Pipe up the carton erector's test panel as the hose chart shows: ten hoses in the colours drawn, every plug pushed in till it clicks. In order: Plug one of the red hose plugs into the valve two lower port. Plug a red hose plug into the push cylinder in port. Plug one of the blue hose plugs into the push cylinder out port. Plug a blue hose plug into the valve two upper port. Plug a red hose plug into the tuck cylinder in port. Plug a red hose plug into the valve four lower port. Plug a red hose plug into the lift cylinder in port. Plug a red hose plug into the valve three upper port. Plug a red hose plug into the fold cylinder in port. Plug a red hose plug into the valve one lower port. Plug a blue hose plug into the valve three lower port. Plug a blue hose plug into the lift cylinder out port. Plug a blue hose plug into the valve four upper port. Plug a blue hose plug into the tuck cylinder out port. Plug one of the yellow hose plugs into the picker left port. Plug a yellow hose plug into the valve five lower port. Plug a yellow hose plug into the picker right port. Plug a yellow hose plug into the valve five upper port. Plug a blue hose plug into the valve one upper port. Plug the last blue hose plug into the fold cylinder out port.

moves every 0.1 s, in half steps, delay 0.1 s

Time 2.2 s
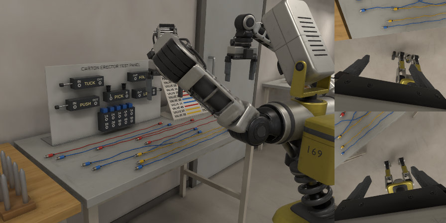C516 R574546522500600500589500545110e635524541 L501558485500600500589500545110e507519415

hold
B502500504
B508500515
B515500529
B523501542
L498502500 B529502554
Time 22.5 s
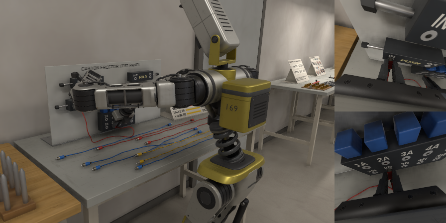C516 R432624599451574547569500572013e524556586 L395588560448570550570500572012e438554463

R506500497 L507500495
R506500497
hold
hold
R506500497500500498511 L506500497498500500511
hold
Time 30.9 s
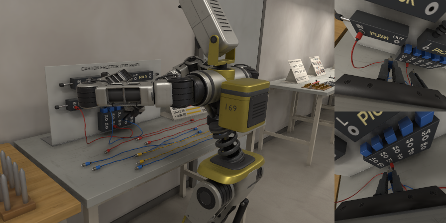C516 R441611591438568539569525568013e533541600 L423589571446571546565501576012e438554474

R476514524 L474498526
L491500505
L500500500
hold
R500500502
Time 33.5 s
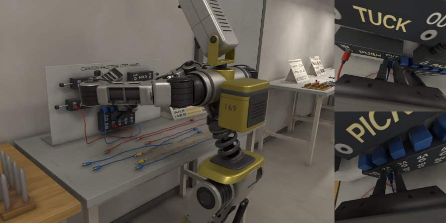C516 R432613599435567536566526571024e531547598 L415588580449570550570500572024e439554480

L500500500
hold
hold
hold
R522492484 L518482482
R545486470500502498500 L535464463500498500500
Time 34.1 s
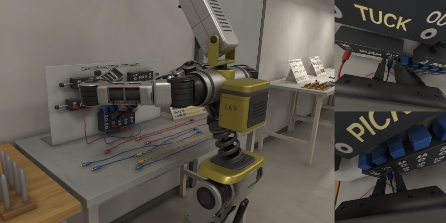C516 R432613599435567536566526571024e531547598 L415588579449570550570500572024e439554480

R565480470502510498500e522466520 L542460454500486500500
R578484483502518498500e524466520 L543470452498474500500
R583492510502524496500e524472520 L534486453498466500500
R581500531503530494500e524482520 L528498458500464500500
R574504547503532494500e524490520 L526510460500464500500
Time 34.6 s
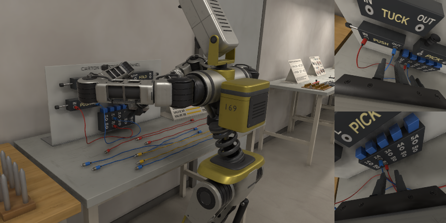C516 R450609595441567544574524563024e538539604 L425580568441570540557500582024e438550477

R569508554503532494500e526492520 L522518460498464500500
R569508558503532494500e524494518 L520524462498464500500
R569510556503534494500 L518528461500464500500e504500522
R567508556503534494500 L515530463500464500500e502488520
R567508556501532494500 L513532465500464500500e504486524
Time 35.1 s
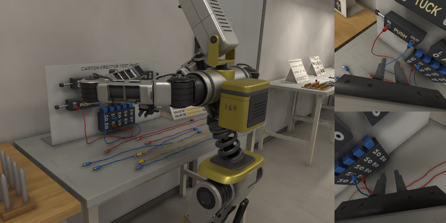C516 R470611609460569561591519538024e544537609 L432585557431570518526500597024e439551482

R567508556501532494500 L513534467500464500500e504492524
R567508556501532494500 L513534465500464500500e504496524
R567510554501532494500 L515534465498464500500e504498524
R567508556501532494500 L515534465498464498500e504498522
R567508556501532494500 L515534465500464498500e504500520
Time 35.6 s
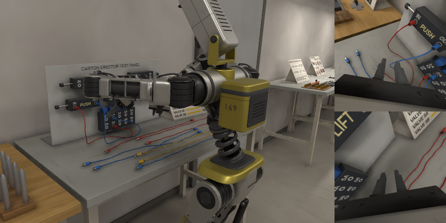C516 R489613625484570570599514508024e552537615 L435595547429570494491500600024e440549488

R567508554501532494500e538522522 L515534465500464500500e505502516
R567508554500532496500e546528524 L515532465500466500500e503502516
R569508556498532496500 L515532467500466500500e503498514
R567506556499530494500 L513534467500464500500e503498514
R567508554499530494500 L511536469500464500500e503502512
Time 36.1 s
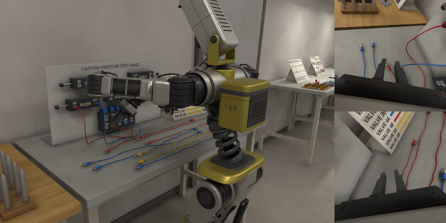C516 R507615640509570571597510478024e563541620 L440604538435570471459500591024e441549492

R567510554499532494500 L509540473500464498500e503506510
R567510554498532496500 L500544480500466498500e505504514
R565512554498532496500 L480548498500468500500e510504525
R565516554496532496500 L462548521500472500500e516498542
R566522552496532496500 L446544545500484500500e522498550
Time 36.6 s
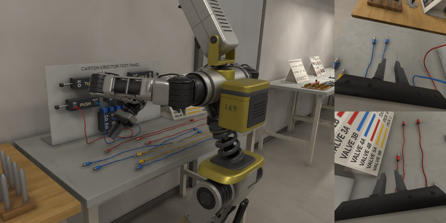C516 R526618656533570563586505450024e571544623 L439616532448570451431500572024e443550497

R562526550496530496500 L436532561
R552524543498522496500 L441524557
R539522532498514498500 L452518544
R522514518 L474510524
R505504507500502500500
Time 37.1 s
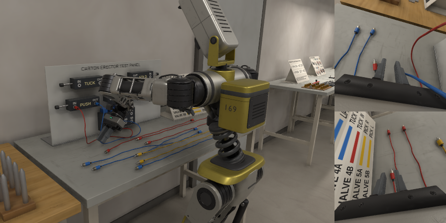C516 R541624668549571551572500430024e575550624 L424624545453570447425500567024e449554510

hold
R498500498 L500500500
L502500498500500500507
L522500484
L541500468
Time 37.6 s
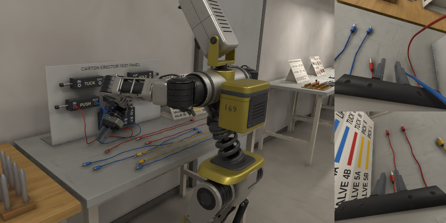C516 R542625669550571550571500430024e575550624 L424625546452570447426500567031e450554510

L546500462
L541500466
L526500478
hold
L500500500
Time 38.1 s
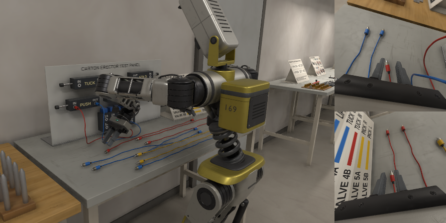C516 R542625669550571550571500430024e575550624 L434625538452570448426500567031e446553504

hold
hold
hold
R498518500 L500522502500504500500
R496538500500502500500 L500540502500506500500
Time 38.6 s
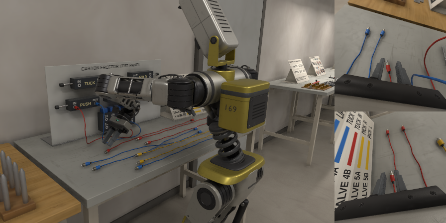C516 R542625669550571550571500430024e575550624 L434625538452570448426500567031e446553505

R498540498 L498542502500504500500
R498532498 L500534500
R500518500 L500518500
R500506500
hold
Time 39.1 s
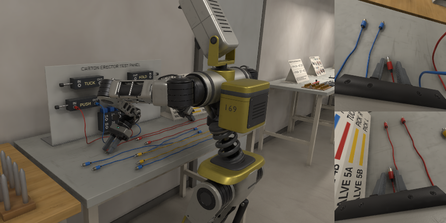C516 R542633668550571550571500429024e572555623 L434634538451570449428500569031e447558506

hold
R500502500500500500476 L500502500500502498469
hold
hold
hold
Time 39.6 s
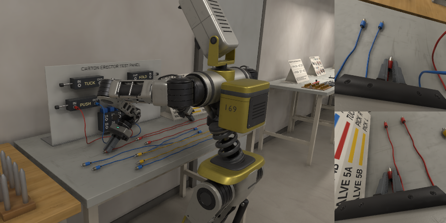C516 R542633668550571550571500429013e572555623 L434634538450570449428500570013e447558506

hold
hold
R493474493500494500500 L509476491
R483450484500488500500 L522450480500500500500
R470442473500478500500 L537440463502504500500
R459450464500470500500 L548444454500508500500
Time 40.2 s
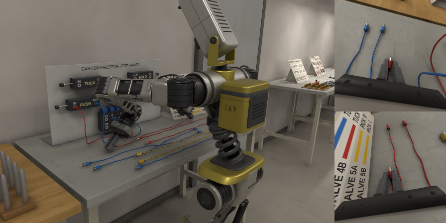C516 R540628667548571552574500433013e574552624 L436628536450571450429500570013e446554504

R448464455500468500500e494470497 L533444465498518500500e492438479
R442478451500468500500e480478496 L512442483498528500500e497430484
R438490448502468500500e472486493 L494442499498534500500
R439498446502468500500 L481446512500534500500
R439498446500468500500 L474448520500534500500
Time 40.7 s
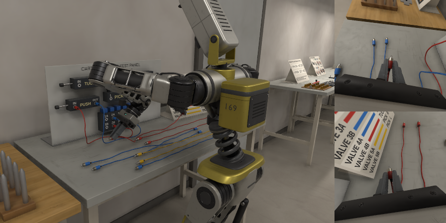C516 R526619654530570565591500458013e572545623 L442612529441571461445500584013e443539496

R438498448500466500500 L474448522500536500500
R436500448500466500500 L472450522500536500500
R437500446500468500500e461494486 L472452522500534500500
R439498446500468500500e465492487 L472452522500534500500
R439498446500466500500e467496487 L472450522500534502500e496482453
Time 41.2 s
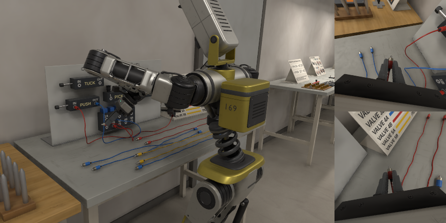C516 R508619639508570571599500488013e563544620 L435598535432571483476500597013e443529486

R439500446500466500500e465500485 L472450522500534502500
R439498446500468500500e463500483 L472450524500534500500
R437498446500468502500e467498483 L472450524500536500500
R439498446500466502500e469498483 L474450522500536500500
R439498446500466500500e468498481 L474450522500534500500
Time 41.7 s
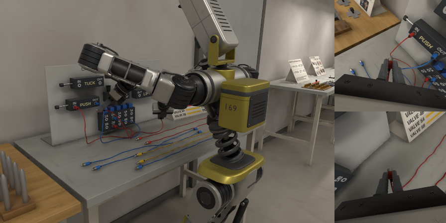C516 R491618624486570570598500520013e553544616 L427584541429570507509500600013e442524473

R439498444500466500500e466500479 L472452524500534500500
R437498446500466500500e472500481 L470454523500534500500
R436500448500468502500e470502479 L470454525500536500500
R434502454500468502500 L469458527500536500500
R429506461500466500500 L465462531500534500500
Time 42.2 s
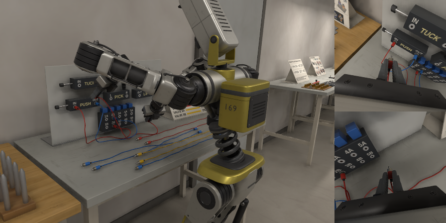C516 R474618609464569563587500550013e544543610 L419571547436571529542500591013e444522461

R425514483500466500500 L461470537500534500500
R427520505500470502500e483514486 L458478540500534500500
R442522525500480502500 L458488542500524500500
R457520530500490500500 L460496539500514500500
R480512522500496500500 L476498524
